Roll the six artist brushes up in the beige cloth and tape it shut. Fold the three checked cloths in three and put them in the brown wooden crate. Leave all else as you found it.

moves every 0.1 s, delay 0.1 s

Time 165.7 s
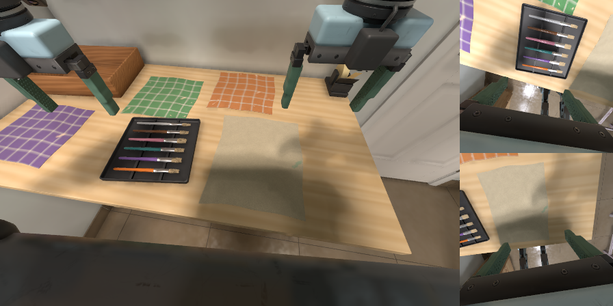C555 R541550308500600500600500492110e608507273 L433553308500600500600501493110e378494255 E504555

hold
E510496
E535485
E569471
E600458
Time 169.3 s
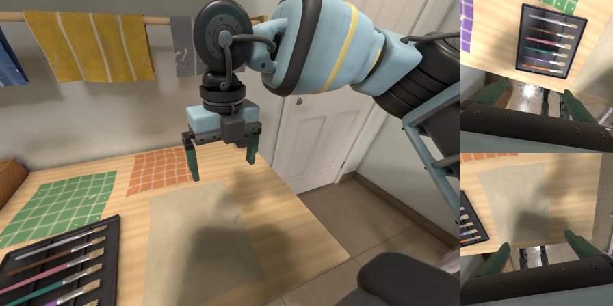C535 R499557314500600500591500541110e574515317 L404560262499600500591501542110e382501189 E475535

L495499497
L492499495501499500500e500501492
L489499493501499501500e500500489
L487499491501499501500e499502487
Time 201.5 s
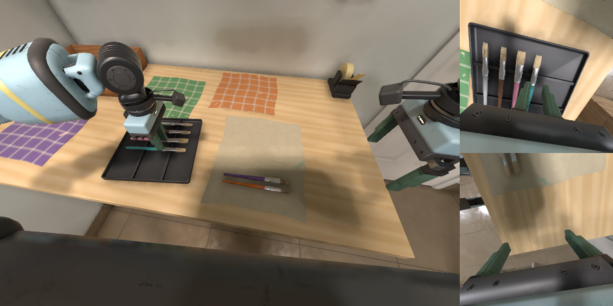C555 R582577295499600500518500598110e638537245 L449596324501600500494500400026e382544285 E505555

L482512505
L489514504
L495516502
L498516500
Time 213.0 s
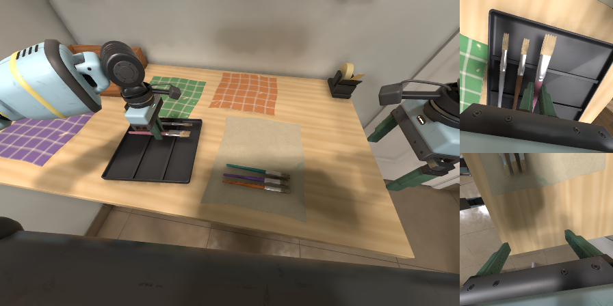C555 R582577295500600500518500598110e638537245 L449597333500600500494500400012e387545289 E505555

L530495488500502500497
L532498487499502500497
L535499486500502500497
L537500485500502500497
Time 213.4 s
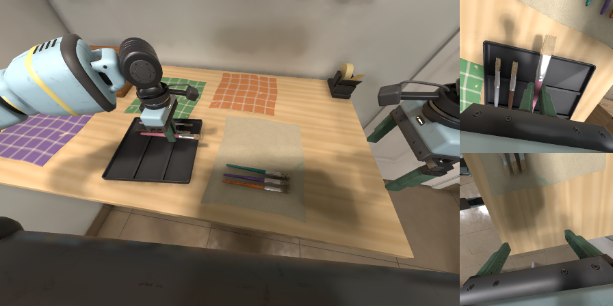C555 R582577296500600500518500598110e638537245 L462596328500600500492500400012e395545294 E505555

L538500484500502500497e526498514
L539500484500502500497
L540500484500502500497
L540500484500502499497
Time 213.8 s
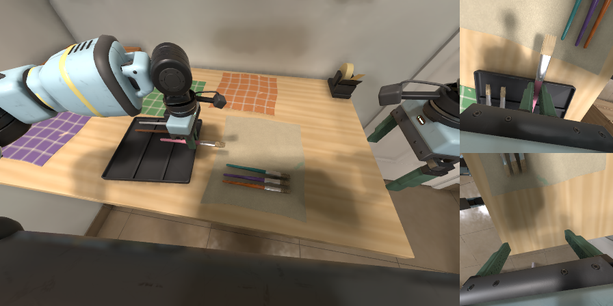C555 R582577295500600500518500598110e638537245 L479595321499600500489500401012e407544300 E505555

L540500484499502499497
L539500484499502500497
L539500484500502500500e535497508
L537500484501502500497
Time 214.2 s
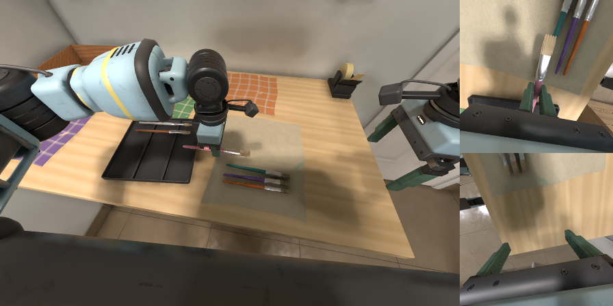C555 R582577295500600500518500598110e638537245 L494595315500600500486499401012e418545303 E505555

L535500485500502500497
L533502486
L531503488500502499500
L528505489500502499497
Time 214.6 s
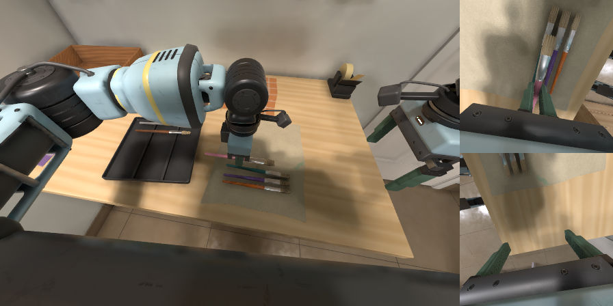C555 R582577296500600500518500598110e638537245 L511596308499600500483500401012e435546305 E505555

L524507490500501500497
L518509493
L511511496
L505513498
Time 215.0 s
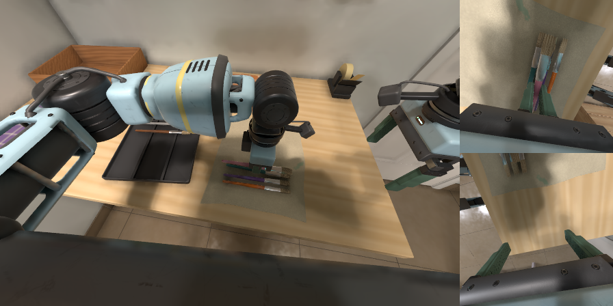C555 R582577296500600500518500598110e638537245 L519599304499600500482500402012e442547305 E505555

L501513499e501504500
L500511500
L500507500
L500504500
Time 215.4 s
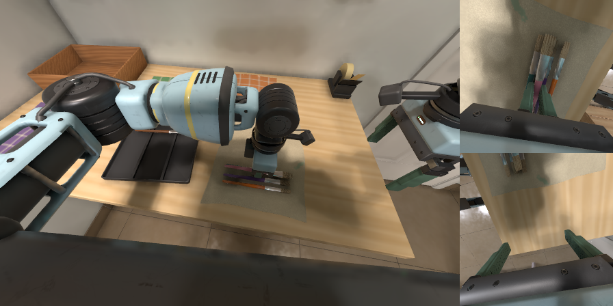C555 R582576295499600500518500598110e638537245 L521604304500600500482500402012e444549305 E505555

hold
hold
hold
L499499500500501500510
L499499500500501500506
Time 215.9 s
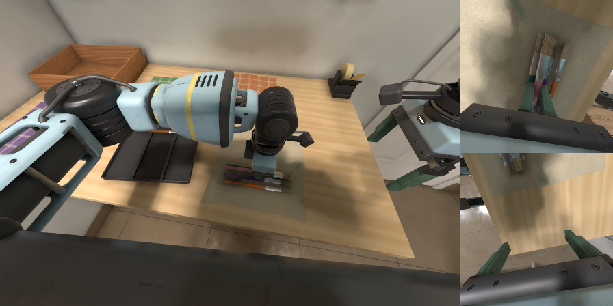C555 R582577295499600500518500598110e638537245 L521605304500600500482500402012e443550305 E505555

L499499500
hold
hold
hold
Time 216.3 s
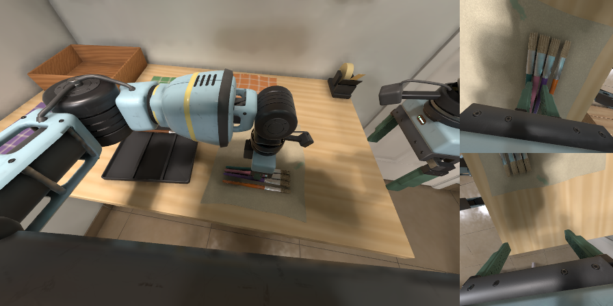C555 R582577295499600500518500598110e638537245 L520605304500600500481500402018e443550305 E505555

L500492500
L500485501
L497483502
L492485504
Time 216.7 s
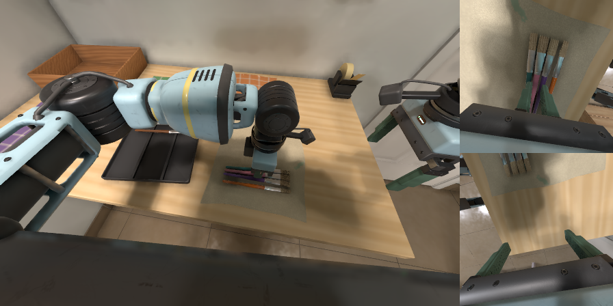C555 R582577295499600500518500598110e638537245 L520601304500600500481500402018e443547305 E505555

L484487508500499500500
L478490512500498500503
L474493514
L471496516500499500500e472495499
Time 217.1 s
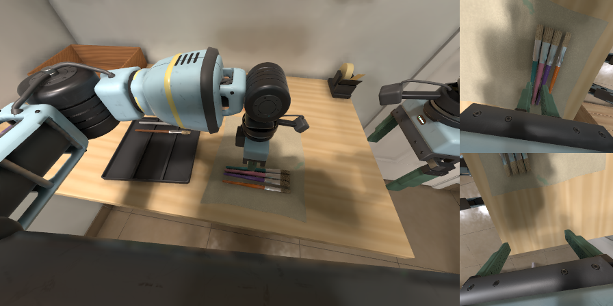C555 R582577295499600500518500598110e638537245 L513595308500600500483500402021e434545305 E505555

L468498517500498500500e470496498
L466500518500498500500e467498496
L464500520500498500500
L462500521500498500500
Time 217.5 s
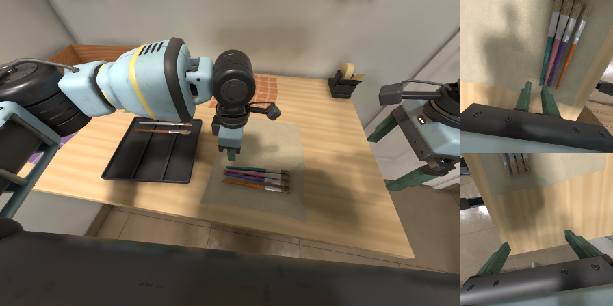C555 R582577295499600500518500598110e638537245 L499595315500600500485500401021e420544304 E505555

L461501521500498500500
L460501521500498500503
L460500521500498500500
L460500521500498501500e474498490
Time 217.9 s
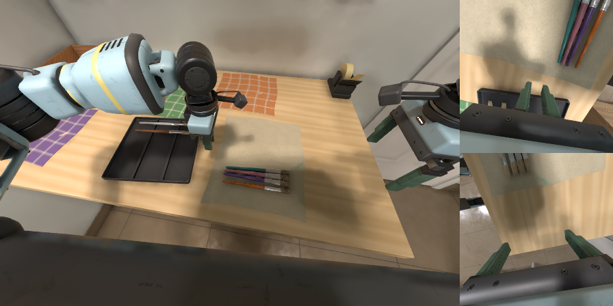C555 R582577295499600500518500598110e638537245 L482595325501600500488500401024e407545300 E505555

L461500521501498501500e474496489
L462500520501498500500e478497490
L463501519500498500500e479500489
L465501519500498500503e482500490
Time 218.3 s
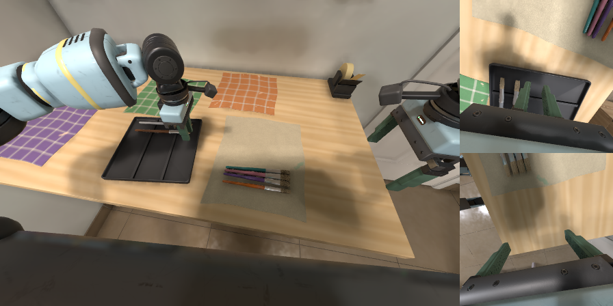C555 R582577295499600500518500598110e638537245 L465595333500600500491500400024e396544295 E505555

L467502518500498500500e485500491
L470503516500498500500
L473506515
L475510513500498501500
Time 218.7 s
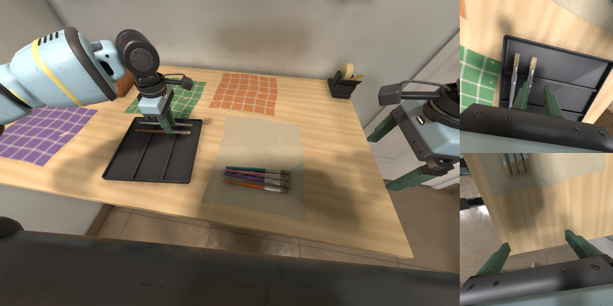C555 R582577296499600500518500598110e638537245 L451596341501600500494500400027e391545291 E505555

L482511509
L489513505
L495516503
L499516501
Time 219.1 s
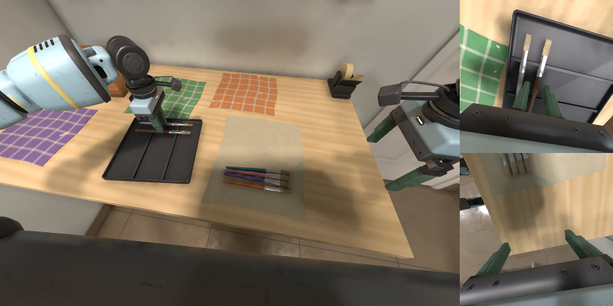C555 R582577296499600500518500598110e638537245 L445601345500600500495500400027e389547290 E505555

L500514500
L500510500
L500505500
hold
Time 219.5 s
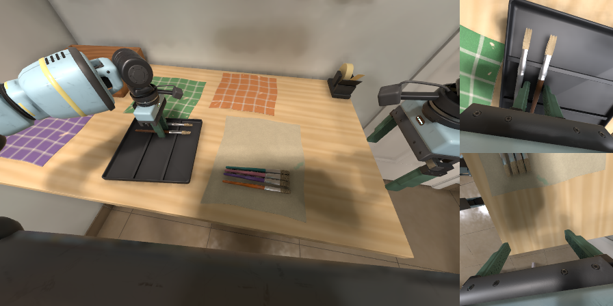C555 R582577296499600500518500598110e638537245 L445607345500600500495500400027e390550290 E505555

hold
hold
L500500500500500500495
hold
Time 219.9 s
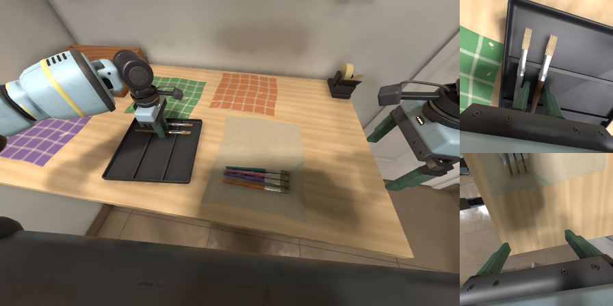C555 R582577296499600500518500598110e638537245 L445607345500600500495500400022e390550290 E505555

L500500500500500500495
hold
L500500500500500500495
hold
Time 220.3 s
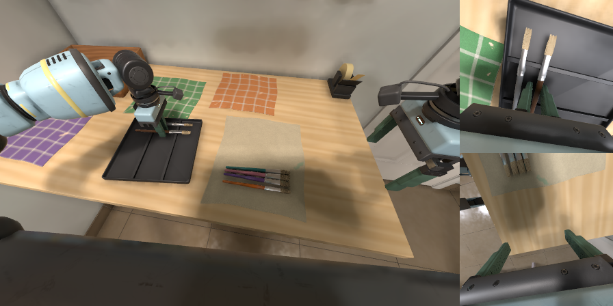C555 R582577296499600500518500598110e638537245 L445607345500600500495500400012e390550290 E505555

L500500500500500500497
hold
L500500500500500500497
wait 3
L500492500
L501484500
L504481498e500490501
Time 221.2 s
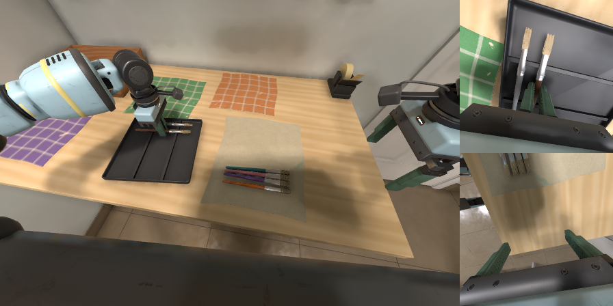C555 R582577296499600500518500598110e638537245 L445605345500600500495500400010e389548290 E505555

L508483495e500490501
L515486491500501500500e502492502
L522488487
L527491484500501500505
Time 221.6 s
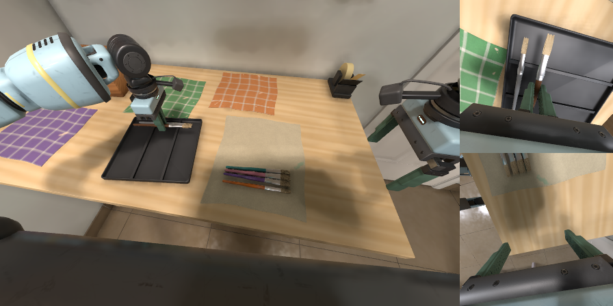C555 R582576295499600500518500598110e638537245 L449597342500600500494500400011e391544291 E505555

L530494482500502500500
L532497480499502499500
L534499479499502499500
L536500478500502500500
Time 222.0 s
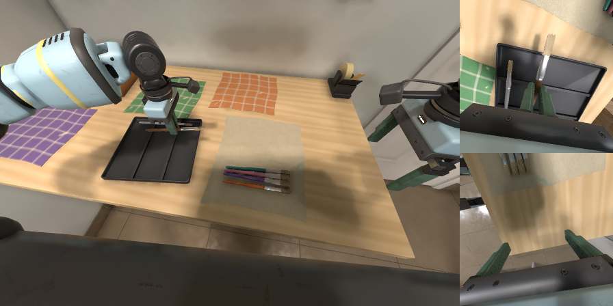C555 R582576295499600500518500598110e638537245 L462595333500600500492500400010e396545295 E505555

L538500477500502500500e522498511
L539500476500502500500e524498511
L539500476500502500500e526499511
L539500475499502499500e529501511
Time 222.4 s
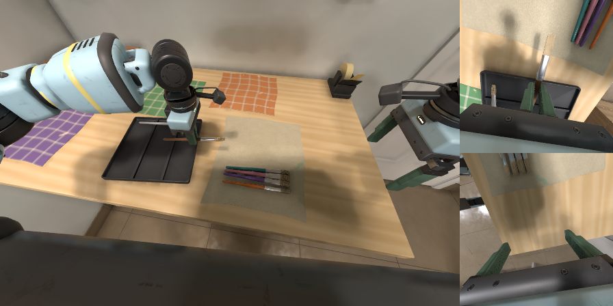C555 R582577296500600500518500598110e638537245 L478596324500600501489501401010e406545300 E505555

L540499475499502499500e530501510
L539499476500502500500e531501509
L538500477500502500500e533500508
L536501478500502500500
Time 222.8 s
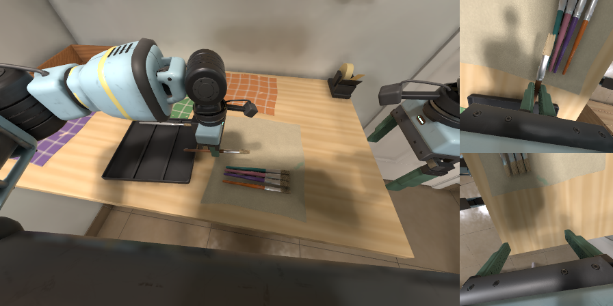C555 R582577295500600500518500598110e638537245 L495595313500600500486500401010e420545304 E505555

L535500478500502499500
L532501480500502499500
L530502481500502500500
L528504483
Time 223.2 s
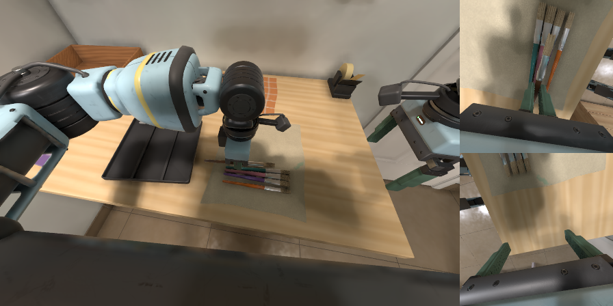C555 R582577295500600500518500598110e638537245 L510596304500600500483500401010e434546305 E505555

L524507485500501500500
L517509489
L511511493500501499500
L505513497
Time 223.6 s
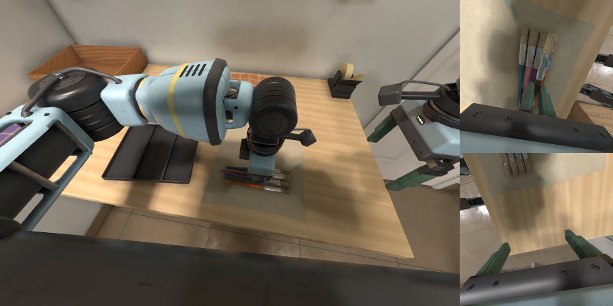C555 R582577295500600500518500598110e638537245 L519599298500600500482500402010e442548305 E505555

L501513499e500503500
L500511500
L500507501
L500504500
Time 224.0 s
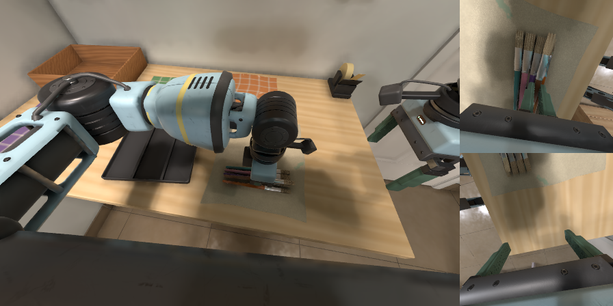C555 R582577295499600500518500598110e638537245 L520603298501600500481500402010e442549305 E505555

hold
L500500500
hold
L499500500500500501510
L499500500500500501506
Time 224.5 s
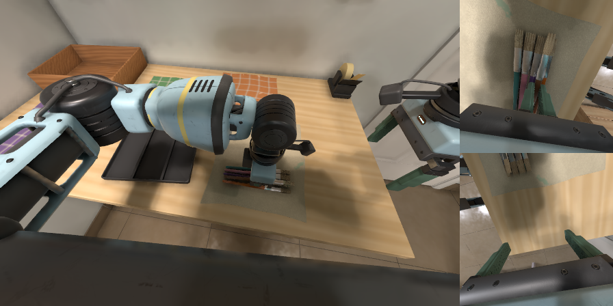C555 R582576295499600500518500598110e638537245 L520605298501600500481500402010e442549305 E505555

L499500500
hold
hold
hold
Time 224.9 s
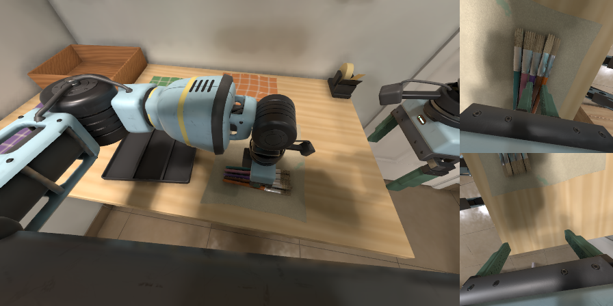C555 R582576295499600500518500598110e638537245 L519605298500600500481500402016e442549305 E505555

L500493500
L500486501
L497483503
L492485506
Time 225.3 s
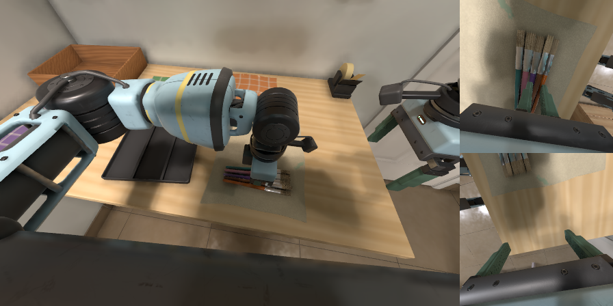C555 R582577295499600500518500598110e638537245 L519600298500600500481500402016e442547305 E505555

L485487511499499500500
L479489516500498500503
L474493520
L471496521500499500500
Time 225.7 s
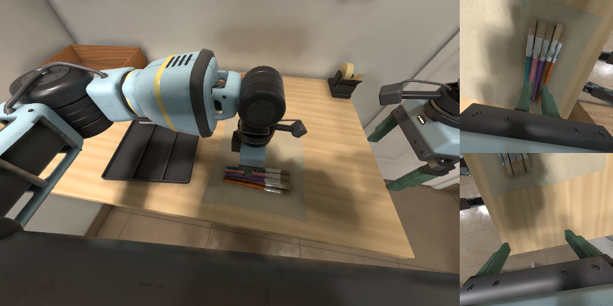C555 R582577295499600500518500598110e638537245 L510595305500600500483500401019e433545305 E505555

L468498523500498501500
L466500525500498501500e470497496
L465500527500498500500e470497495
L463500528500498500503e468498493
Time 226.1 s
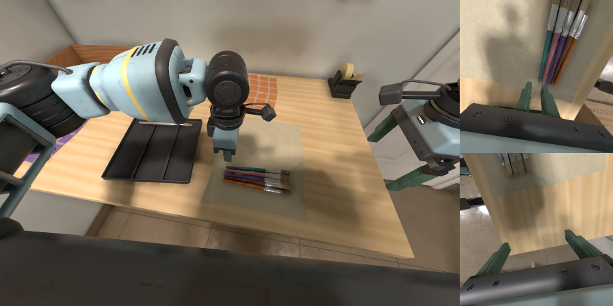C555 R582577295499600500518500598110e638537245 L496595315500600500486500401019e420544303 E505555

L461501529500498500500e469499492
L461501529500498500500
L461501529500498500500
L461500529500498500500
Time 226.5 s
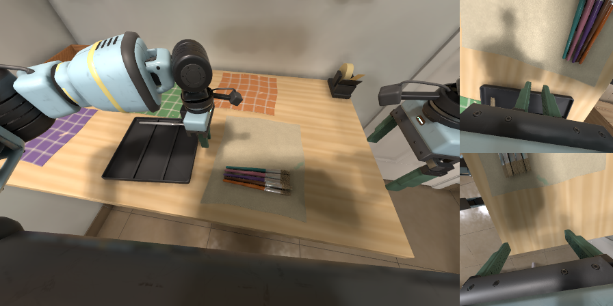C555 R582577295499600500518500598110e638537245 L479595328500600500489500401022e407544300 E505555

L461500529500498501500
L463500528501498501503
L464500527501498500500
L465501526500498500500e486497493
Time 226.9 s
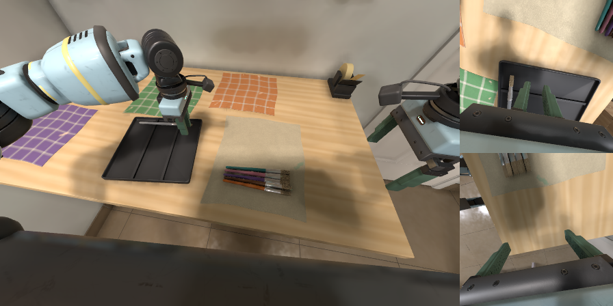C555 R582577295499600500518500598110e638537245 L463595340500600500492500400025e399545296 E505555

L467502524500498500500e490496495
L471503522500498500500
L474506520
L476509518501499501500
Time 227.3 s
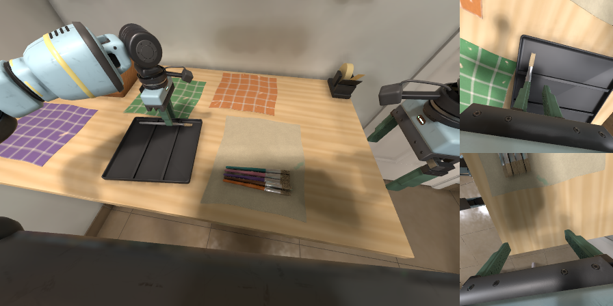C555 R582577295499600500518500598110e638537245 L450596350500600499494499400025e396544295 E505555

L482512513501499501500
L489514508500499500500
L495515504
L499516501
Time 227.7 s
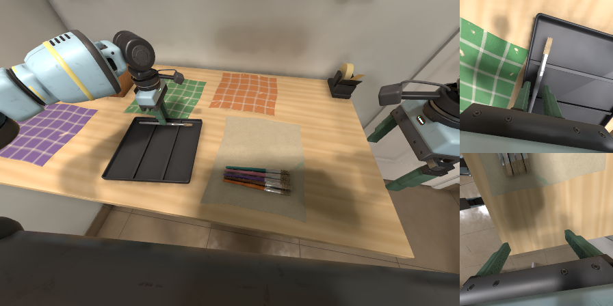C555 R582577295499600500518500598110e638537245 L445602354500600499495499400025e396547294 E505555

L501514499
L500510499
L500505500
hold
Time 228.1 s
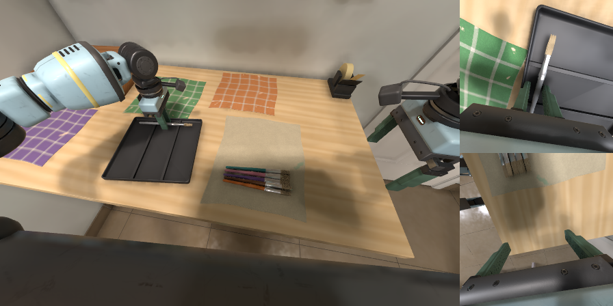C555 R582577295499600500518500598110e638537245 L445606354500600499495499400025e396549294 E505555

hold
hold
L500500500500500500495
hold
L500500500500500500495
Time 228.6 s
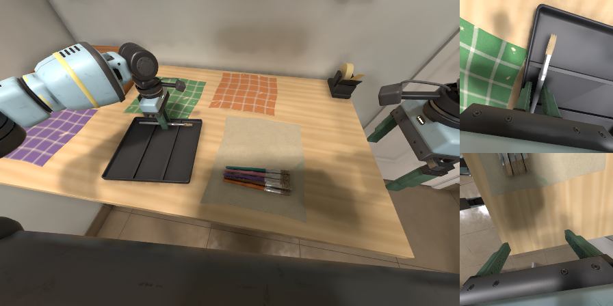C555 R582577295499600500518500598110e638537245 L445606354500600499495499400020e396549294 E505555

hold
L500500500500500500495
hold
L500500500500500500497
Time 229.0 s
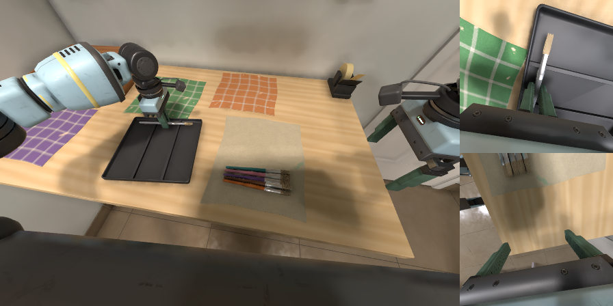C555 R582577295499600500518500598110e638537245 L445606354500600499495499400011e396549294 E505555

hold
hold
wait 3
L500492500
L501484500
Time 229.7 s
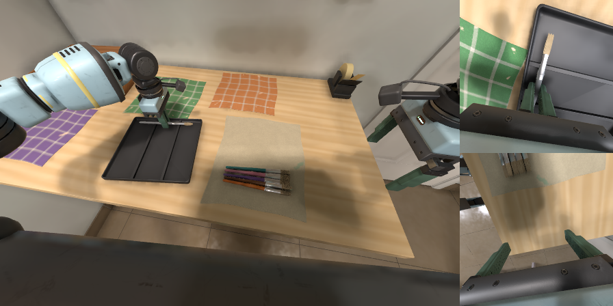C555 R582577295499600500518500598110e638537245 L445605354500600499495499400010e396549294 E505555

L504481498
L508484494e501491501
L516486490500501500500e502490502
L522488486
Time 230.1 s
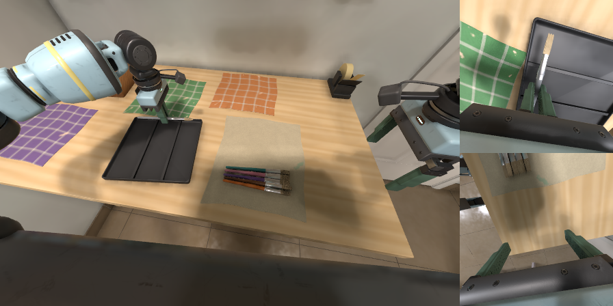C555 R582577296499600500518500598110e638537245 L449598352500600500495500400010e396545295 E505555

L526493482500501500500
L529494480500502500500
L532498478
L535499477500502500500
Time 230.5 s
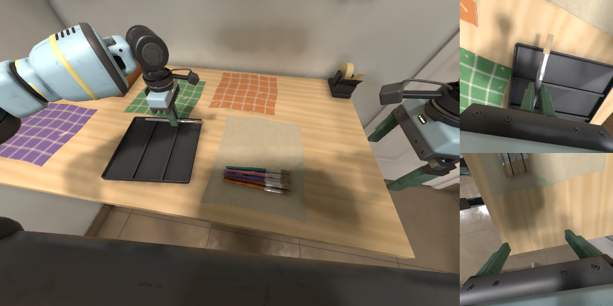C555 R582576295499600500518500598110e638537245 L461595343500600500493500400010e399544296 E505555

L537500476
L538500475499502500500e519500508
L539500474499502500500e520497508
L540500473500502500500
